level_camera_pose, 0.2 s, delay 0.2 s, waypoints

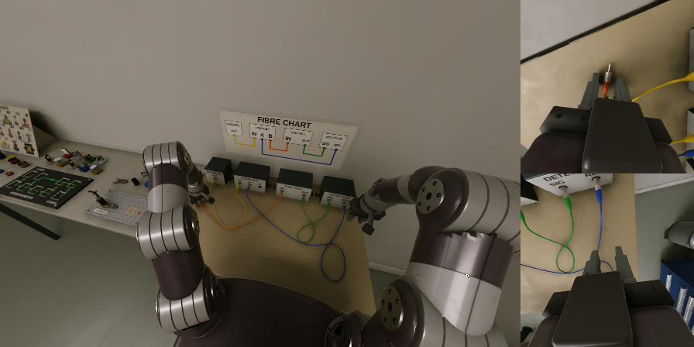R 368 600 353, 5 98 20, 97 0 -25, 30. L -299 714 508, -15 98 16, 71 -1 71, 30. Base. Camera 1611, 0 71 71, 100 0 0
R592650338505598520597500475030 L425678377485598516571499571030 B500500500

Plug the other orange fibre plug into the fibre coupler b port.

L425679377485598516571499571030
